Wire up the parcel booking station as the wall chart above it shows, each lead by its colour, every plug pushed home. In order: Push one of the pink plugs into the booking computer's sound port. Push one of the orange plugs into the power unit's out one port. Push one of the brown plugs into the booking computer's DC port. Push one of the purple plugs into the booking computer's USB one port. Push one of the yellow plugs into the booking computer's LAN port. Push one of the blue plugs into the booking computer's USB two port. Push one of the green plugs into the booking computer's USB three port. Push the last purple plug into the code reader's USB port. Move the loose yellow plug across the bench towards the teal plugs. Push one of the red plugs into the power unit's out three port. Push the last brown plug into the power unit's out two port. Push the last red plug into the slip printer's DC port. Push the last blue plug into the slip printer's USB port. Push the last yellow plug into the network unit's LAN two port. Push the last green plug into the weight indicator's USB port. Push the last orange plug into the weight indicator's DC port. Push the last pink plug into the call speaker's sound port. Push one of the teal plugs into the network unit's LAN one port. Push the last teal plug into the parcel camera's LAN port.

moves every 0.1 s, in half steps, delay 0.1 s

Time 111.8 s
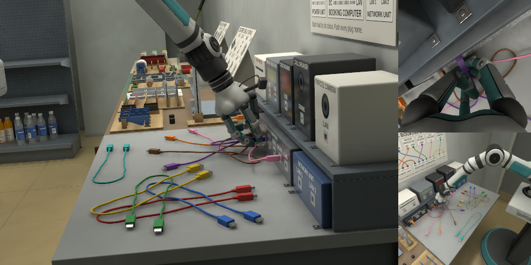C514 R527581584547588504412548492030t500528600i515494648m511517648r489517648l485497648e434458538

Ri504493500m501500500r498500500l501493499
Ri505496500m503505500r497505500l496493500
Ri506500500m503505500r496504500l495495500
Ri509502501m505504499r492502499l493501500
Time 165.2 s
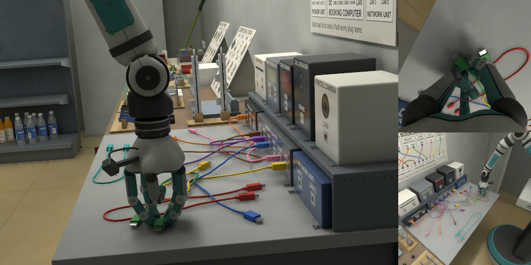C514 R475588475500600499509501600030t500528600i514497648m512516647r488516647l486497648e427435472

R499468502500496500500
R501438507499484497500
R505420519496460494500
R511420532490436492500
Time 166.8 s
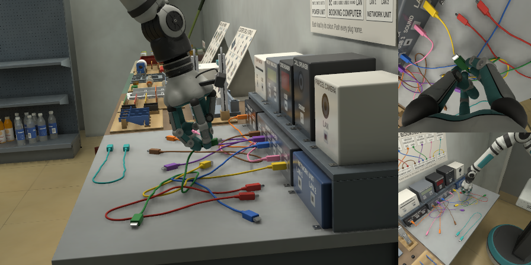C514 R498567534527596500404527506030t500528600i514496648m512516647r488516647l486497648e419436500

R550504622502488496500
R547516612500488496500
R543550569499488497500
R537578519501488498500
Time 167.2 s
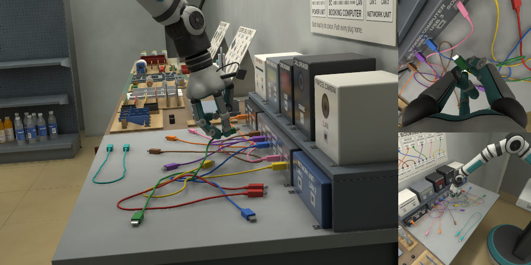C514 R509570559528596501404528497030t500528600i514496648m512516647r488516647l486497648e424452511

R533570472501492498500
R526540452
R516516461
hold
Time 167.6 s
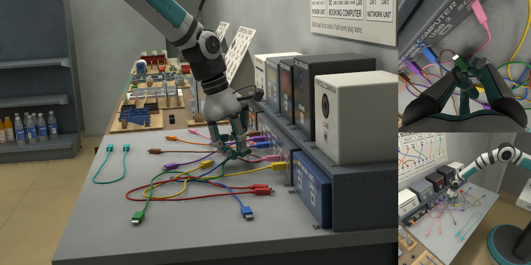C514 R516583554528596502404529492030t500528600i514496648m512516647r488516647l486497648e429460509

R499498497501498498500
hold
hold
hold
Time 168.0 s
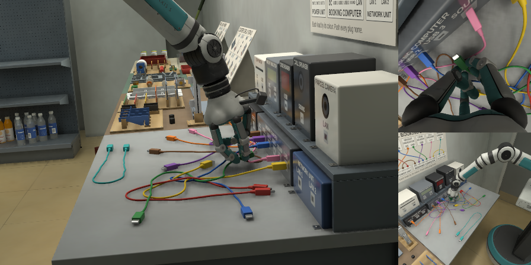C514 R516583554529596503405529491030t500528600i514496648m512516647r488516647l486497648e429460509

hold
hold
hold
R506502496501502492500
R514504497500502483500
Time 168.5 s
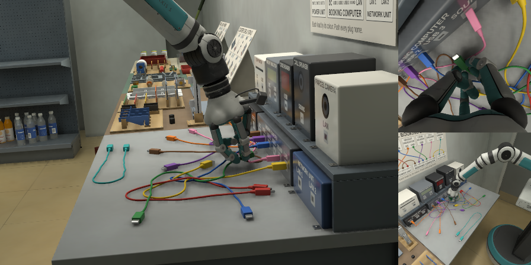C514 R516583554530595503405530492030t500528600i514496648m512516647r488516647l486497648e429460509

R518506499502500479500
R518504499502500479500
R520502499502500486500
R521498502
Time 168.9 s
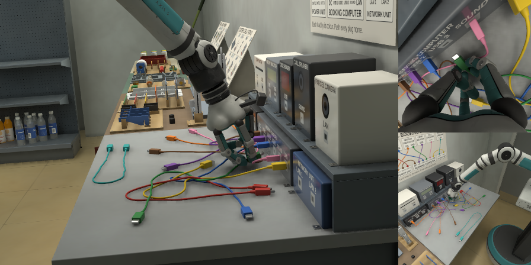C514 R521584553543590503410543493030t500528600i514496648m512516647r488516647l486497648e429460510

R522498500
R522496500
R518498499
R513496499
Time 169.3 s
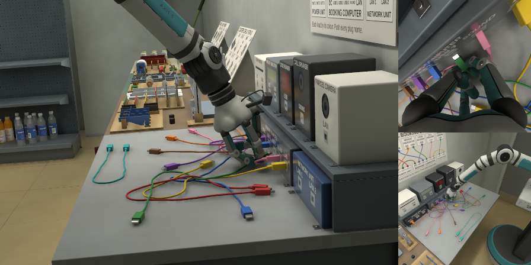C514 R526585554544590503410544493030t500528600i514497648m512516647r488516647l486497648e431464510

R507490499501500503500
R504484500
R503480499500500504500
R503480499
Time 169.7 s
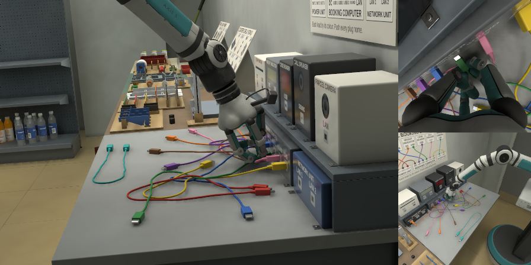C514 R527583554542591504410542493030t500528600i514499647m512516647r488516647l486499647e431464509

R503484499
hold
hold
hold
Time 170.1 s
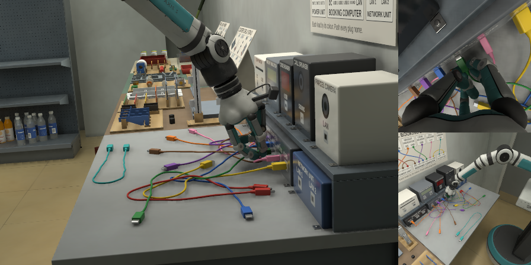C514 R527581554541591503409541493030t500528600i513500647m512517647r488516647l487498647e431463509

hold
hold
hold
hold
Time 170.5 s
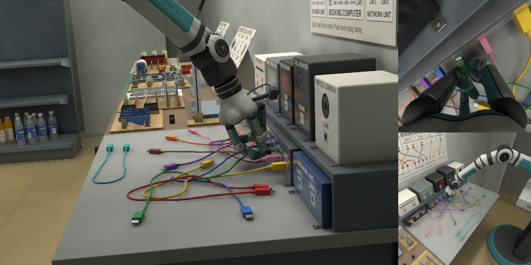C514 R527581554541591503409541493030t500528600i513500646m512517647r487516647l488497646e431463509

hold
R496496500500500500500
R491494501
hold
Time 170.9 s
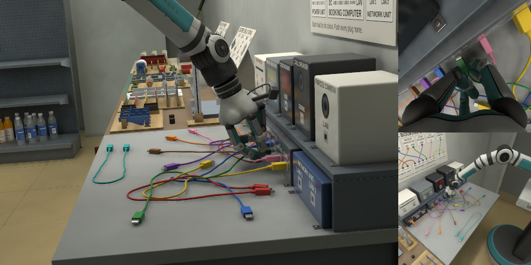C514 R527581554540591503409541493030t500528600i513499647m512517647r487516647l487497647e431463509

R496496498
hold
hold
hold
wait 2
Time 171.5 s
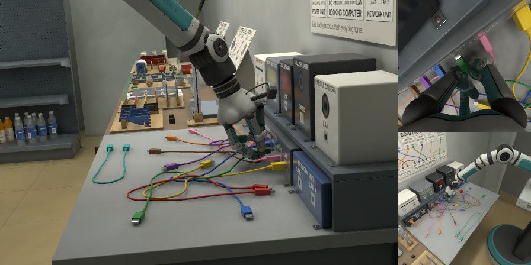C514 R526581555540591503409541493030t500528600i514498647m512517647r488516647l486496647e431463509

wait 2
R499498497
R499500497
R503500499
R504498500
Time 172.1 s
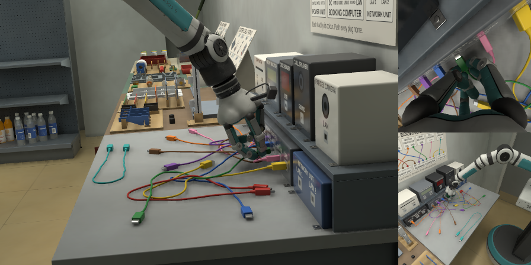C514 R526582554540591503409541493030t500528600i514498647m512517647r488516647l486496647e431463509

R507496499
R507494499
hold
R504494500
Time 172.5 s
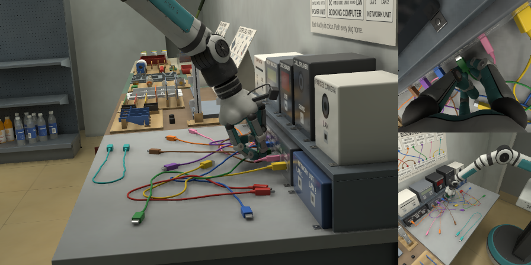C514 R527582555540592503409540493030t500528600i514500647m512517647r488516647l487498647e431464509

hold
hold
hold
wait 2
R498496499
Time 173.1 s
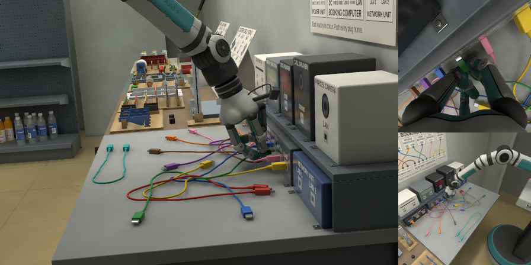C514 R527582554540592503409540493030t500528600i514500647m512517647r488516647l487499647e431464509

R492496499
R491498501
R493500501
hold
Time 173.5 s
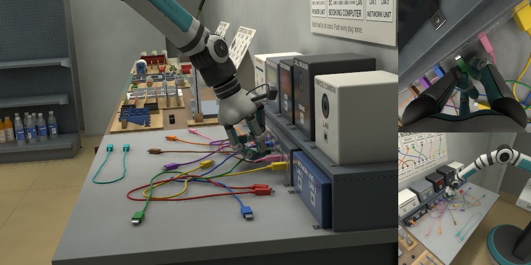C514 R526582555540591503409541493030t500528600i514498647m512517647r488516647l486496647e431463510

hold
hold
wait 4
R499498497
hold
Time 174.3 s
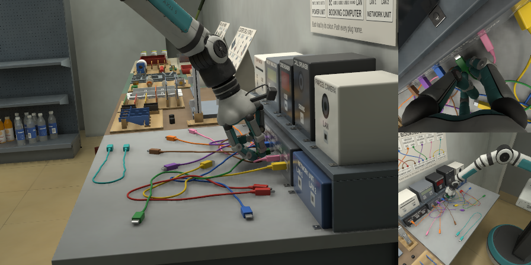C514 R526582555540591503409541493030t500528600i514498647m512517647r488516647l486496647e431463510

R503498497
R505498498
R505496498
R505494498
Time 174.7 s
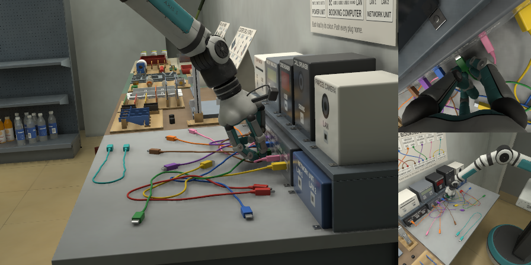C514 R527582555540591503409540493030t500528600i514499647m512517647r488516647l486497647e431464509

R505492498
R505492498
R503492499
hold
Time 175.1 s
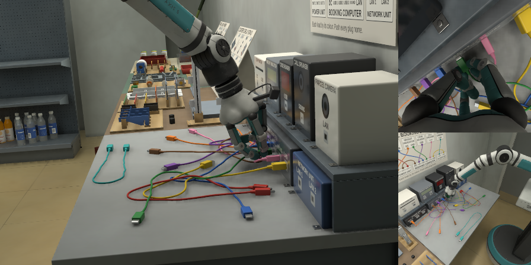C514 R527581555540592503409540493030t500528600i514500647m512517647r488516647l486498647e431464509

hold
hold
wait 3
Ri495494499m497496500r503497500l504496499
Ri493492498l507495499
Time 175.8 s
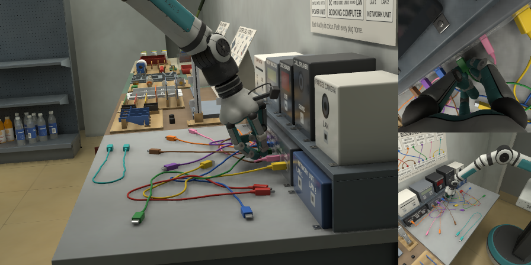C514 R527581555540592503409540493030t500528600i514499647m512516647r488516647l486498647e431464509

Ri492493497r504495499l509493498
Ri490494496m496494498r505494498l511494497
Ri487495494m495493496r506493496l513495494
Ri485496493m494493495r506492496
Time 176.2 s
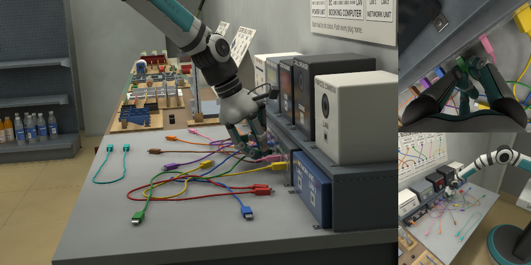C514 R527581555540592503409540493025t500528600i514495648m511513648r490513647l486495649e431464509

hold
hold
Ri496504498m499502500r500502499l504504497
Ri494505496r499504499l505505496
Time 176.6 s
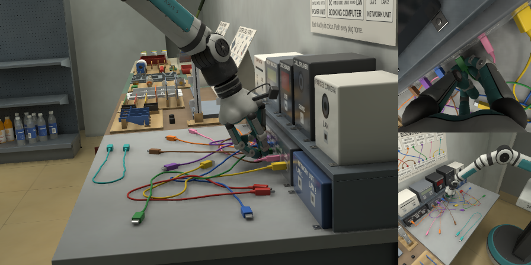C514 R527581555540592503409540493024t500528600i514495648m510513647r490512647l486495648e431464509

Ri491506495m498502500r499505500l506506496
Ri488504494m497499499r501502499l509504495
Ri488500494m497496498r502498499l511501494
R503496499i486497493m497492497r504494498l514498493
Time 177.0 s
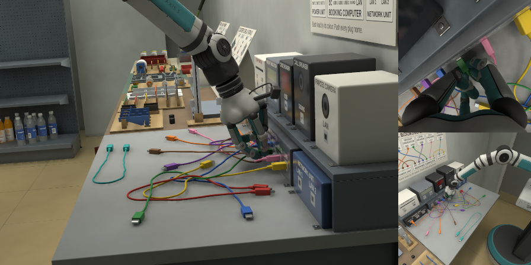C514 R528581555540591503409540493029t500528600i514499647m509517647r489517647l485499647e431464509

R507496499502500496500
R513494499501498492500
R517492500502498490500i497497499m500495499r501495499l505497499
R516490502503500488500i495495498m500493497r502492498l507495498
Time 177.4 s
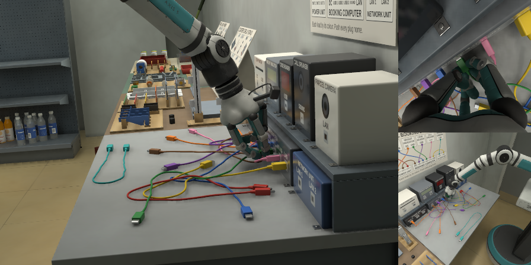C514 R528581555543590504410543492029t500528600i514499647m510516648r490517648l486499647e431464509

R519488501501500487500i492493498m499490496r501490498l510493498
R515490500500500489500i489494496m498487494r500488497l512494496
Ri487495495m498486494r500486495l514495494
Ri485496493m499485494r500485494
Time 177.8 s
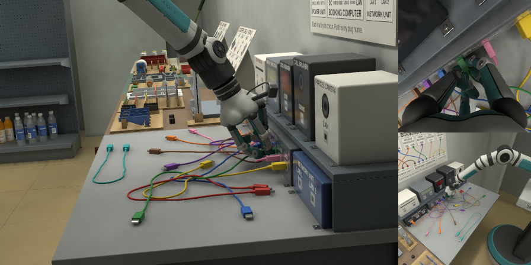C514 R529581555547588503412547492028t500528600i514495648m511515647r490515648l486495649e431464510

hold
hold
Ri506499500m503505500r497505500l494498500
Rl494499500
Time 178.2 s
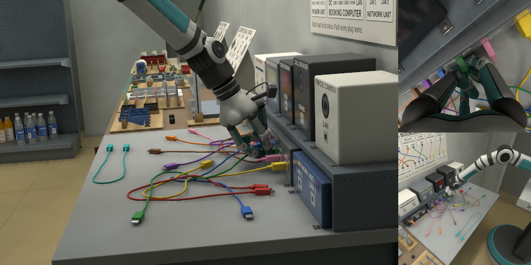C514 R529581555547588503412547492028t500528600i515494648m511516647r489515648l485495648e431463510

Rm504505500r497505500
R510498497i506498501m507502499r494503499l495499501
Rm509501499r494503499l496497501
R502498496501500498500i505494503m507499499r495502500l495494503
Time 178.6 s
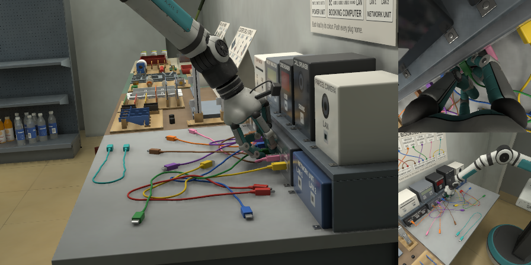C514 R531580555548587504413548493041t500528600i519496647m518523647r482523648l482496648e431464510

hold
hold
hold
hold
R482482497
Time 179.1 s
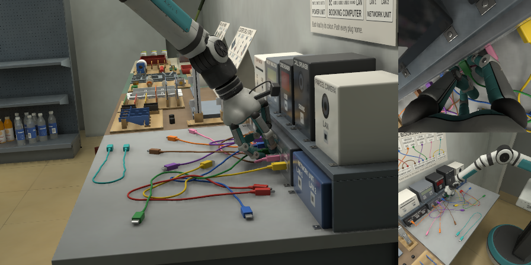C514 R531580555548587504413549493044t500528600i520494648m521522647r479524648l481495649e431464509

R463468496503504499500
R454454496506522500500i499501499m494500501r505498500l501501499
R455454499511544505500i500502498m494501500r504499499l499502498
R465466505510548506500i501502499l497501499
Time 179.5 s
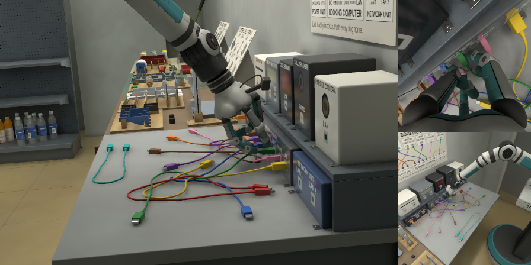C514 R524573554549587502413549504042t500528600i522491649m519522647r482523648l478492650e426454510

R481488503507528505500i502500499l497500499
R494498500i501500499l499500499
R497498497500502500500i500500498l501500498
Rm500501500
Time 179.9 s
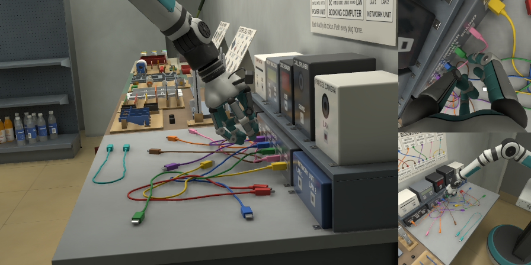C514 R521571555546589497414546521040t500528600i523492648m516522647r483522647l476492648e425453511

Rl500500499
hold
R489496500504516502500
R476492505509538504500
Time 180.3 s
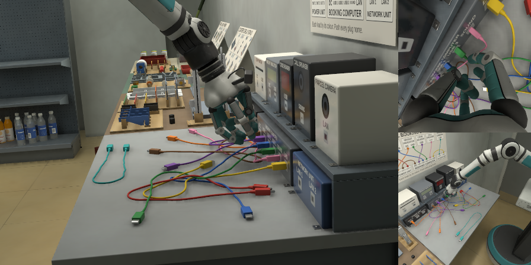C514 R521571555546589496414546523040t500528600i523492646m516523647r483522647l477492647e425453511

R466492510516558504500
R459496511519570506500
R456500512519576508500
R454502514519578508500
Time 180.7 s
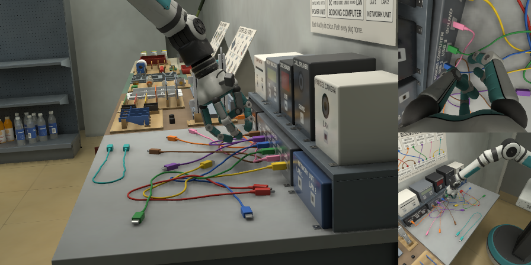C514 R513570557539591488432538562040t500528600i523492646m516523647r483522647l477492647e422453515

R454504514520578508500
R454506512520578508500
R457504511520578508500
R457504511520578508500
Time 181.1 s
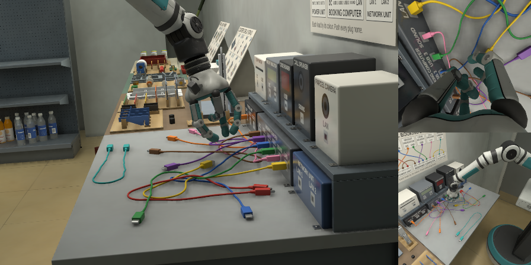C514 R503572560525595482477523594040t500528600i523492646m516523647r483522647l477492647e422455517

R456504512520578508500
R454504512520576508500
R454502512520576508500
R455502510520578508500
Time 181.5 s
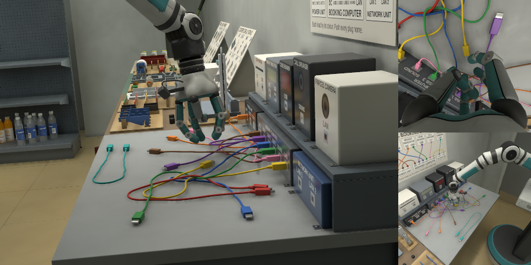C514 R494573563511599487532509594040t500528600i523492646m516523647r483522647l477492647e421454517

R456506508520578508500
R457504511520576508500
R467502506515554506500
R485500500507524503500
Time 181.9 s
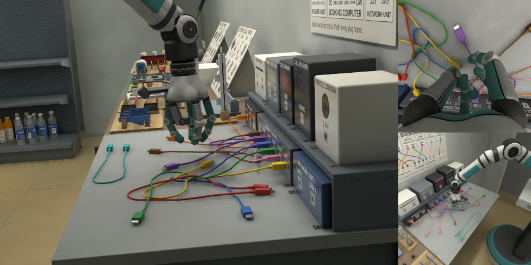C514 R484575566501600498577501564040t500528600i523492646m516523647r483522647l477492647e420450515

hold
hold
hold
Rm497495500r504495500
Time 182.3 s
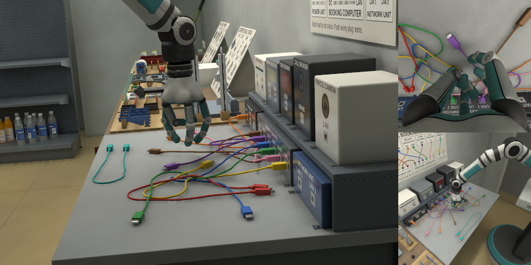C514 R483575566500600500580500560040t500528600i523492646m516523647r483522647l477492647e420450515

hold
Rm496495500r504495499
Rm497496500
hold
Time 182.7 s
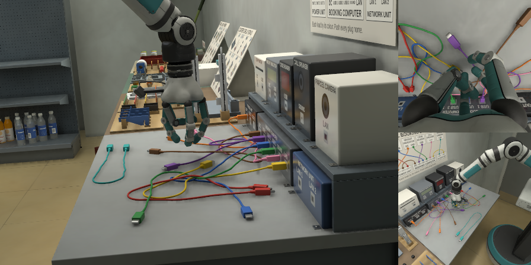C514 R483575566500600500580500560032t500528600i523492646m513518647r487517647l477492647e420450515

hold
hold
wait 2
R474520483
R454542469500498500500
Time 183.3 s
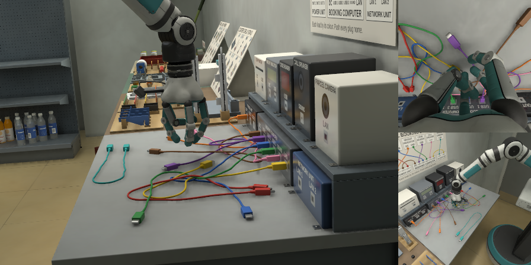C514 R483575566500600500580500560030t500528600i523492646m512516647r488517646l477492647e420450515

R459550473
R482544486
R493534495
R499522497
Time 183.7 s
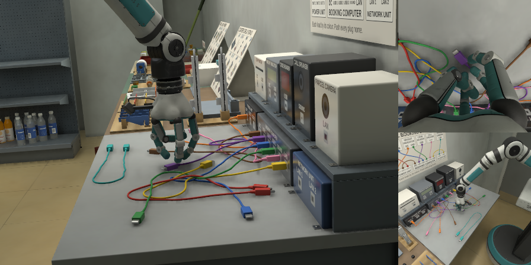C514 R477586561499600500579501561030t500528600i523492646m512516647r488517646l477492647e421452515

hold
hold
hold
hold
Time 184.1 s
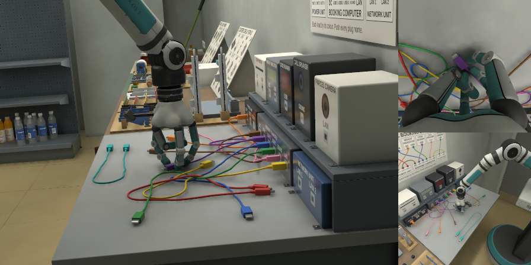C514 R477588561500600500579501561030t500528600i523492646m512516647r488517646l477492647e421452516

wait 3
Ri495502500l506502500
hold
Ri494502500
Ri494502500l506502500
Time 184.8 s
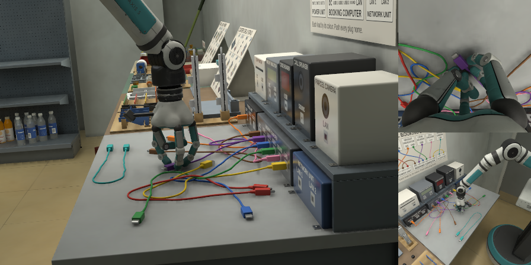C514 R477588561499600500579501561030t500528600i518494647m512516647r488517646l482494647e421452516

Ri494502500l506502500
Ri495502500l506502500
Ri494502500l506502499
R498500499l508503497
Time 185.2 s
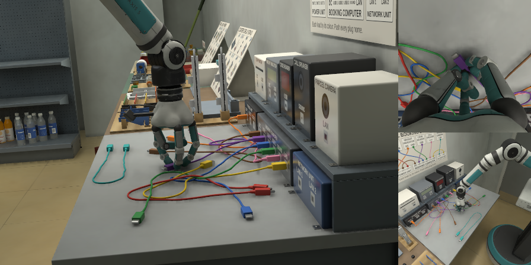C514 R477587561499600500579501561030t500528600i515495648m512516647r488517646l485495648e421452516

Ri492502498l510503496
Ri490503495l512503494
Ri489502494
Ri490501495l512502494
R499494497
R501470498500494500500
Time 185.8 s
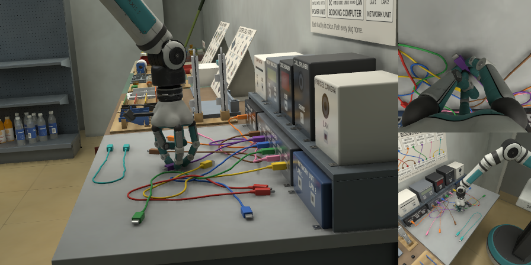C514 R477587561499600500579501561030t500528600i514496649m512516647r488517646l486497648e421452516

R505444498498484499500
R514432497494460498500
R519436497491434496500
R524442499489422495500
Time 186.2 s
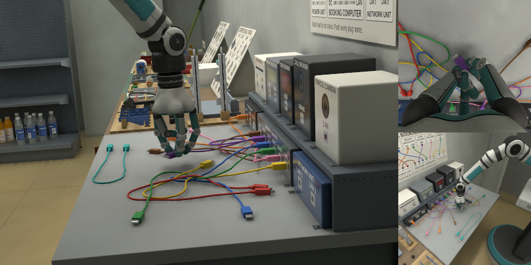C514 R479577561501600497565502576030t500528600i514497649m512516647r488517646l486497648e418446514

R527448498487420495500
R538454496487418495500
R545464495489418495500
R550472494489418495500
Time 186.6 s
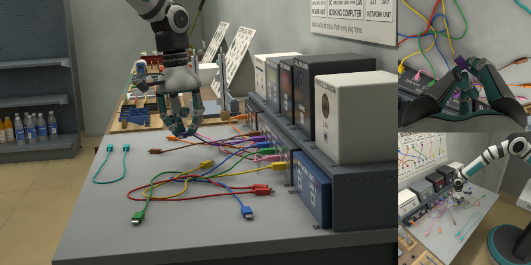C514 R487567561508599491511508599030t500528600i514497649m512516647r488517646l486497648e417445513

R552476495488420493500
R554474494488420493500
R554474494489418495500
R552474493489418495500
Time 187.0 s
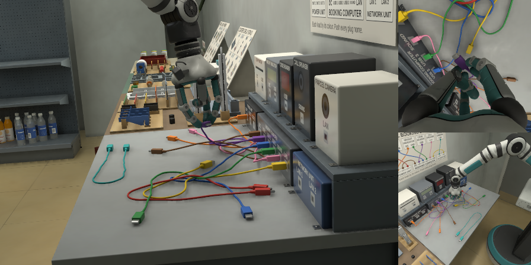C514 R498562560517598490454517587030t500528600i514497649m512516647r488517646l486497648e419446512

R552474493489418495500
R552474493490420494500
R552476493490420494500
R554480494488418493500
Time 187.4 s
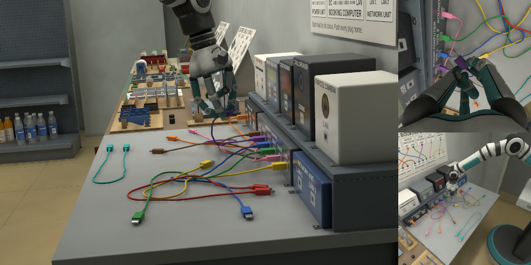C514 R510557559525597495414525544030t500528600i514497649m512516647r488517646l486497648e422447510

R554486494489422495500
R551504497493440497500
R545520496495462496500
R527520498497482497500
